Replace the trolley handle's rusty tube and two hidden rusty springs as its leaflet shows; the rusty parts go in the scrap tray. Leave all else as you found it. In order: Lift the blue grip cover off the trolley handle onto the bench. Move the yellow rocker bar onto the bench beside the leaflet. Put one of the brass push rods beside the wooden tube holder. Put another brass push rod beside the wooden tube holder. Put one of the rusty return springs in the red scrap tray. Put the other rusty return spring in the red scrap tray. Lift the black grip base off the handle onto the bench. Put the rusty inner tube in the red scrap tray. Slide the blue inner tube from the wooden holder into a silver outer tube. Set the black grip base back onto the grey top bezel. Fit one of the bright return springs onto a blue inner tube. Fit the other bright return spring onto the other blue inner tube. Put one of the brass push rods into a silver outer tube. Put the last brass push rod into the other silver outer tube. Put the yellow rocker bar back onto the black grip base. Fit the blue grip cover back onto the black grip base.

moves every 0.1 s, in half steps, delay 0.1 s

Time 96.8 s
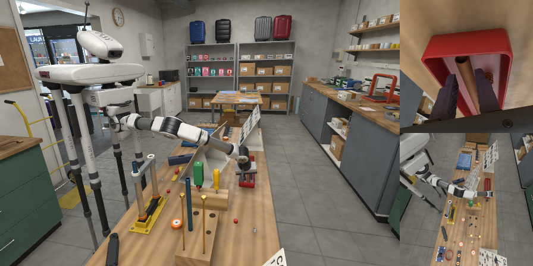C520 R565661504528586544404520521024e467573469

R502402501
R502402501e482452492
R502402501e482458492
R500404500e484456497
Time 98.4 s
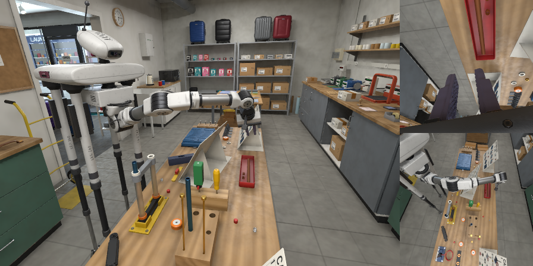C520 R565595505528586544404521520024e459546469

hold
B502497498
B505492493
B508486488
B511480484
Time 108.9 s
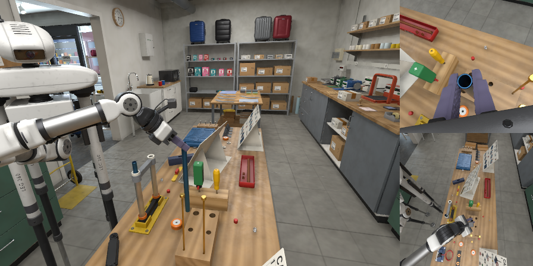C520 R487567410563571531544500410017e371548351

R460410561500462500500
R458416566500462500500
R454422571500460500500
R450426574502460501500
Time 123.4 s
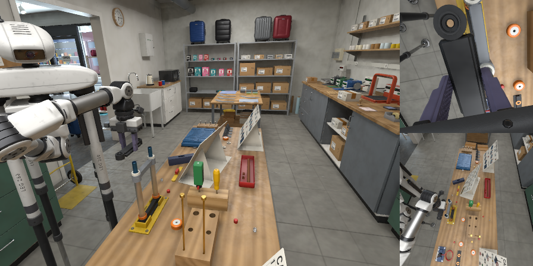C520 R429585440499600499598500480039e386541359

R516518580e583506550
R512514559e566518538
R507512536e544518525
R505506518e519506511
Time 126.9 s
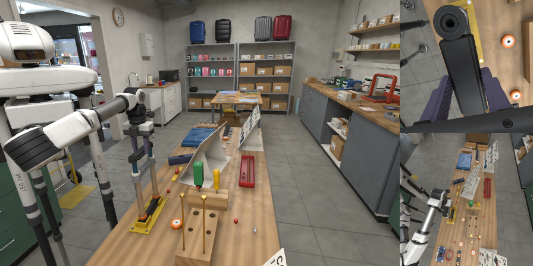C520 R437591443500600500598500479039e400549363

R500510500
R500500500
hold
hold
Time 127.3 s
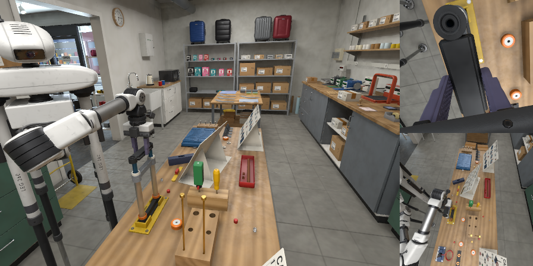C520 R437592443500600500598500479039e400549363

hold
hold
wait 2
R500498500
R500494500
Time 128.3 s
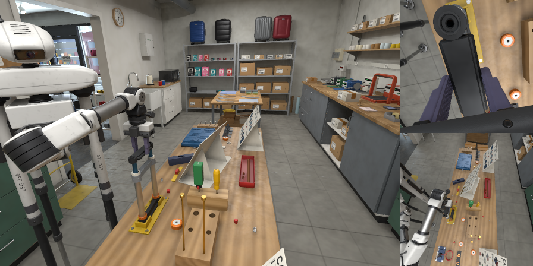C520 R438591443500600500598500479039e400549362

R500500500
hold
hold
hold
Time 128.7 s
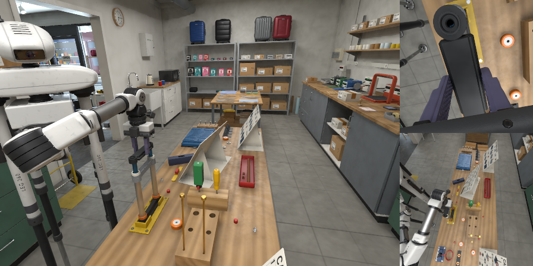C520 R438591443500600500598500479039e400550362

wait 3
R498498499
R498496499
R499496502
R497496505
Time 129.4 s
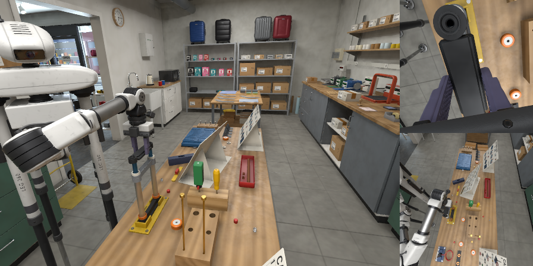C520 R438591443500600500598500479039e400549362

R497502505
R498508504
R499512502
R500512500
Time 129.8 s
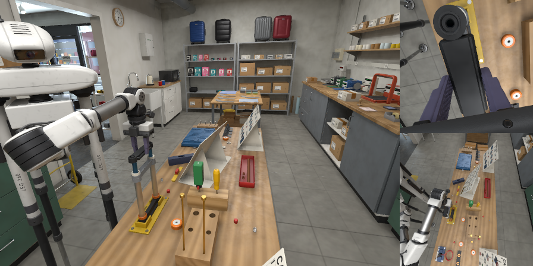C520 R437591444500600500598500479039e400549363

R500500500
hold
hold
R500498500
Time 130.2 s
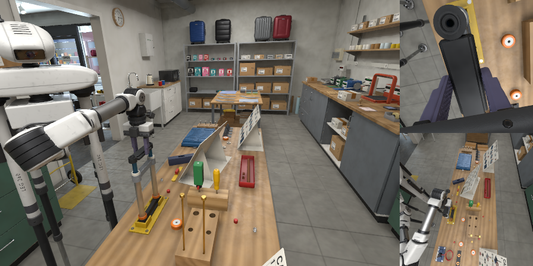C520 R437592444500600500598500479039e400549363

hold
hold
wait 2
R500498500
R500496500
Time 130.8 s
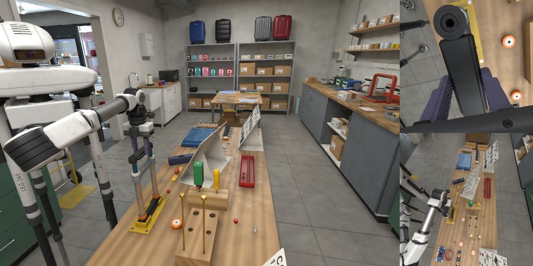C520 R437592444500600500598500479039e400549363

R502496501500498500500
R504498502
R502504501500498500500
R500510500
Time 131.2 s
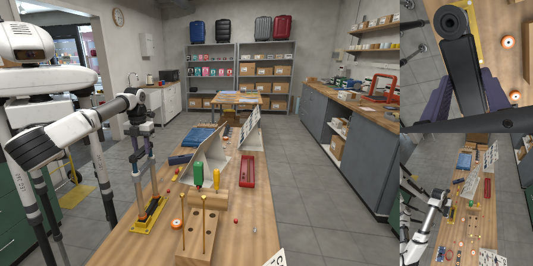C520 R438591444500600500598500480039e400549363

R500512500
R500510500
R500510500
R500512500
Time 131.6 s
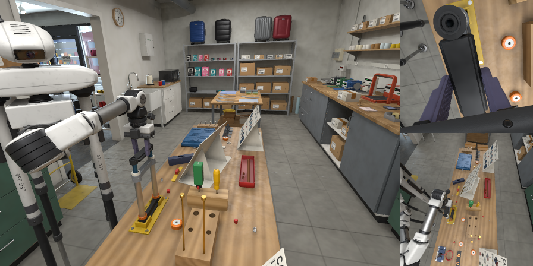C520 R438594444500600500598500480039e401550363

R500512500
R500510500
R500498500
hold
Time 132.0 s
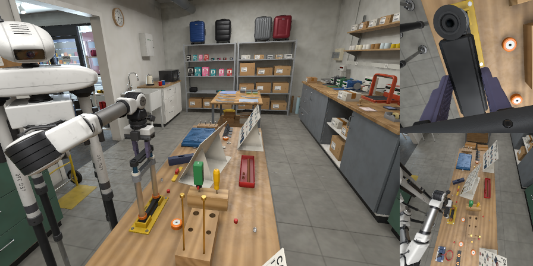C520 R438595444500600501598500480039e401551362

R500498500
hold
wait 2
R500500500500500500514
R500500500500500500513
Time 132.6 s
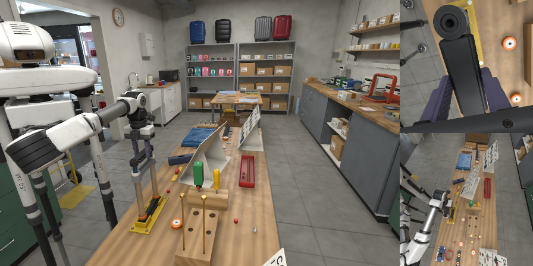C520 R438595444500600500598500480039e401551362

hold
hold
R500494500
R500474500
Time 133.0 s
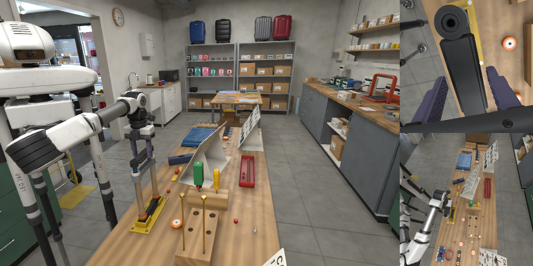C520 R438595444500600500598500480052e401551362

R508456497501502498500
R538454489504510495500
R570468482508520493500
R591496476510524489500
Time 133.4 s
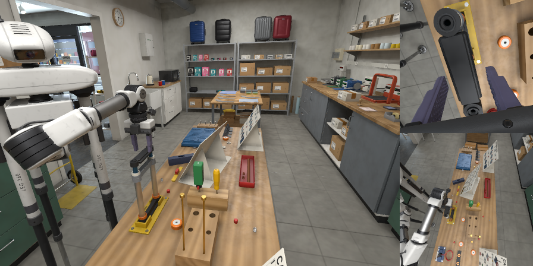C520 R441587443502600501597499477052e400548363

R596522474510526487500
R596536474510528487500
R597544477509528486500
R594548478509528486500
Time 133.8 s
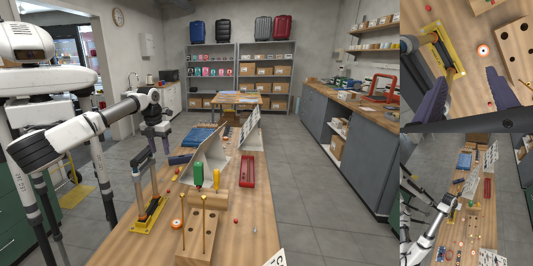C520 R461590438510599508591494459052e401552363

R592552479511528485500
R592554479511528485500
R590556478509528485500
R589558480509530485500
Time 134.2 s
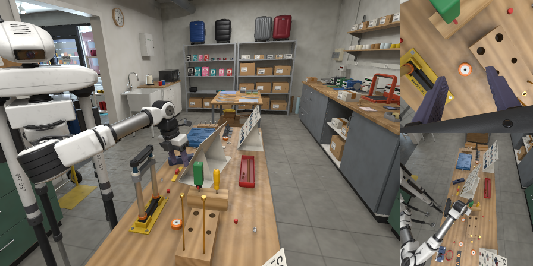C520 R481600433521597512579490440052e405558363

R589560480511530485500
R587562479511530485500
R586562481512530484500
R584564482512530484500
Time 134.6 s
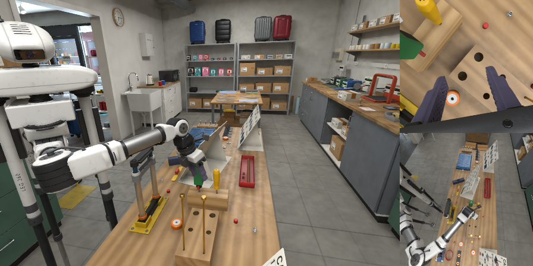C520 R500612428533593514563489423052e410567364

R581566483511530485500
R581568483509530485500
R581568483509530485500
R581568483511530485500
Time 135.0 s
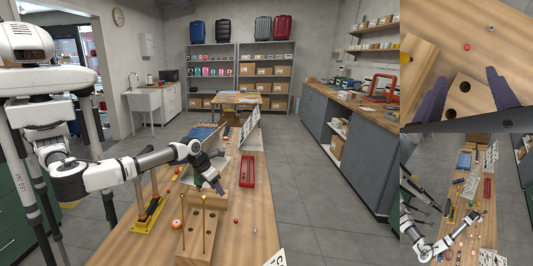C520 R518626424546588512543490410052e415576368

R578570484511528485500
R576572485509528485500
R574572484509528485500
R566566487509524486500
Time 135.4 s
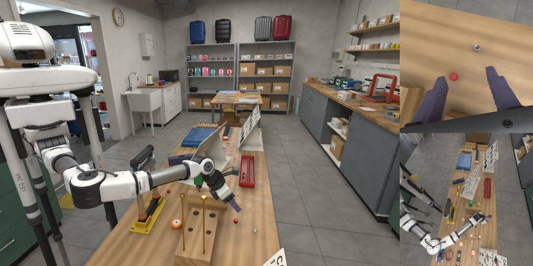C520 R535641419556582508522495403052e421587374

R556558489507520490500
R541544493506516492500
R526528497503510493500
R511514501
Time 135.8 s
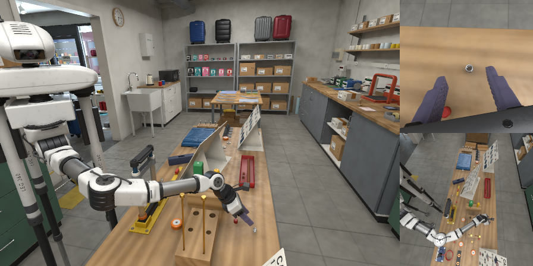C520 R548653416563578504506500400052e427595383

hold
hold
hold
R504502500
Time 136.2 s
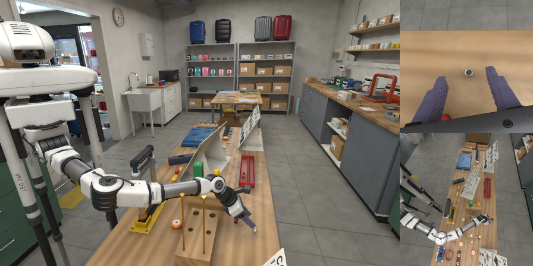C520 R549655416564577503504500400052e427597384

R520514500
R537530502
R530542501
R513544500
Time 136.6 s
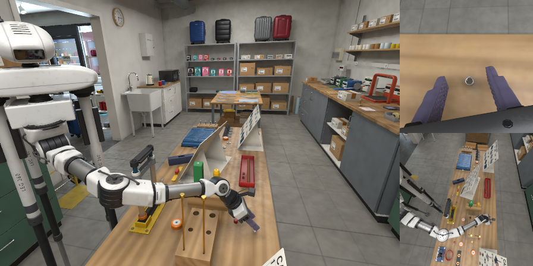C520 R554659416564577503504500400052e430598389

R504534497
R500522500
R502510501
R500504500
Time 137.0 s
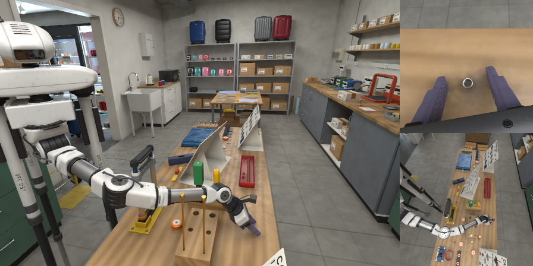C520 R555666416564577503504500400052e431602393

hold
hold
R500500500500500500460
R500500500500500500460
R500500500500500500460
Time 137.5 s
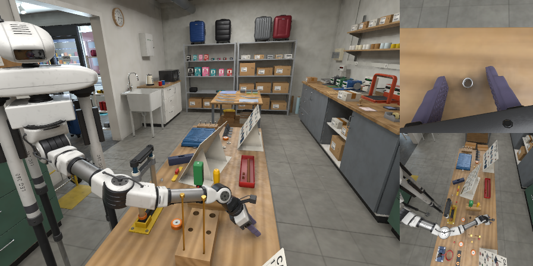C520 R555666416564577503504500400052e431602393

R500500500500500500460
R500500500500500500465
hold
hold
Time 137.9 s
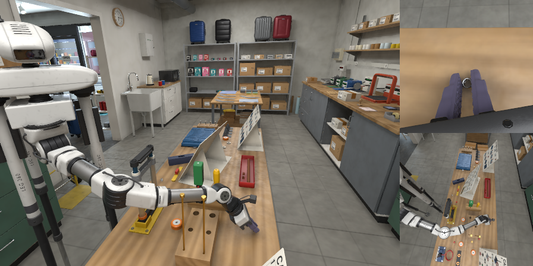C520 R555666416564576503504500400013e431602393

hold
R500496500
R500476500
R497450501500498500500
R482426514500490500500
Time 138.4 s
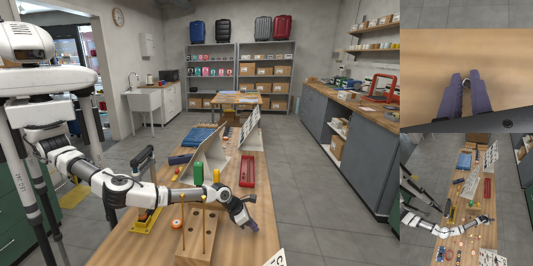C520 R555664416564577503504500400012e431601392

R462418529502480501500
R443420537502472501500
R430428542501466503500
R422434545501466503500
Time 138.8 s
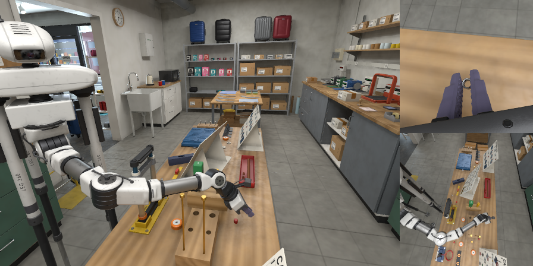C520 R548647421564576511517500401012e426594382

R417436545502466501500
R415436544502466501500
R414436542501466503500
R414438542501464503500
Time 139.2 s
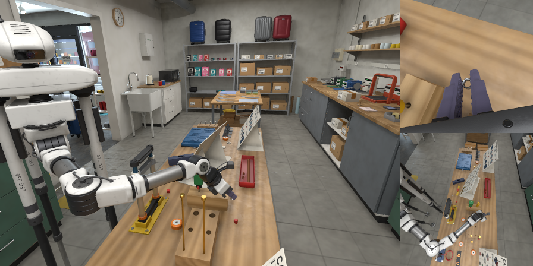C520 R530633431559576526541499409012e417588370

R413440541502464501500
R410440537502466501500
R409440535502468501500
R409440535501468503500e469490477
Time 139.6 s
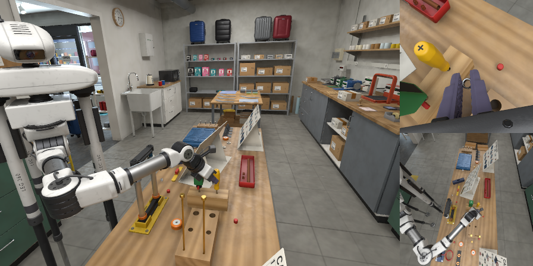C520 R511620439551576540562499422012e408584362

R409440535501468503500
R408440532502468501500
R405440529502468501500
R403442528502470501500
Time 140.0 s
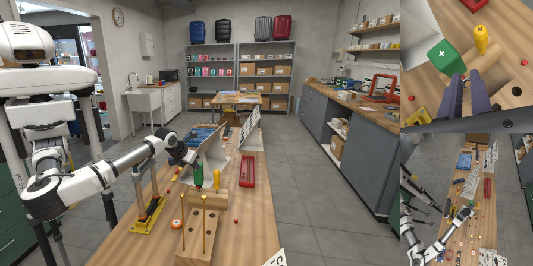C520 R491607446540577550578499438012e401581357

R404444526501470503500
R404444526501472503500
R402444525502472501500
R402444521500474500500
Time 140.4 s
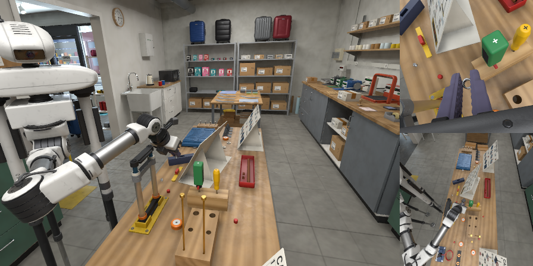C520 R470595451529577557590500456012e395578354

R401446518502476501500
R406454516502478501500
R419464513501482503500
R441480508501488503500
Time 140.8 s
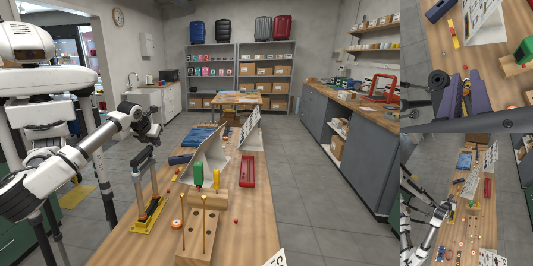C520 R449585455519577561596499472012e390576351

R463494505502492501500
R481500502
R493500501500498500500
hold
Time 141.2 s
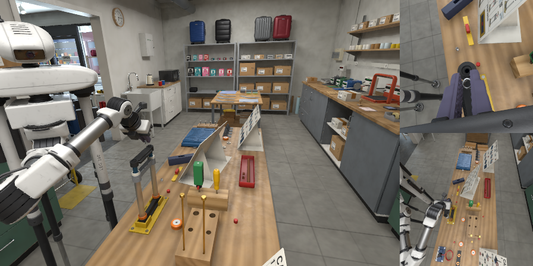C520 R440582456514576563598500478012e388576350

hold
R502500501
R502502505
R502504510
